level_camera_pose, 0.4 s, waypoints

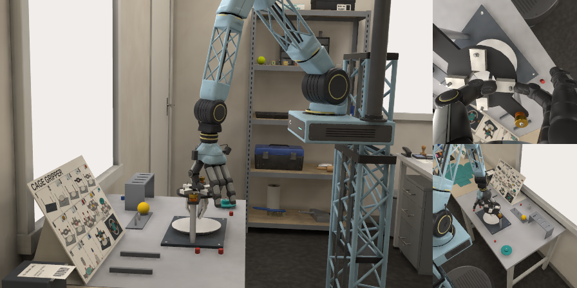R -23 423 1635, -3 100 3, 66 4 -75, 30, tips 0 -27 157, 30 99 175, 0 27 159, -30 95 176. Base. Camera 574, 0 15 99, 100 -3 0
R494606659497600503566504425030t500500500i500500500m500500500r500500500 B500500500

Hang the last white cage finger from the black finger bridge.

R494606659497600504566505425036t500496499i500501500m500504500r500501500
